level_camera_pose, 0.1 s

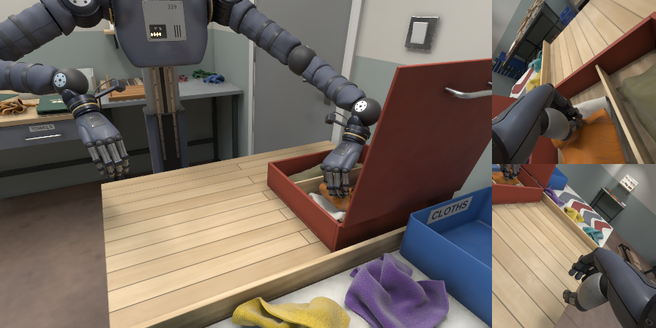R -306 347 648, 12 99 -1, 67 -8 -74, 27, tips 15 26 124, 21 68 126, 4 68 125, -12 69 122, -28 70 109. L 238 434 680, 10 99 -11, 81 -2 59, 0, tips 15 -38 124, 21 -50 125, 2 -47 125, -13 -47 122, -28 -49 109. Base. Camera 1304, 0 46 89, 100 -1 0
R423587412512599499567492426027t500500500i500500500m500500500r500500500l500500500 L560608420510599489581498559000t500500500i500500500m500500500r500500500l500500500 B500500500

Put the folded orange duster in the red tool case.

L557611419510599490581498558000t506464482i498521490m503511494
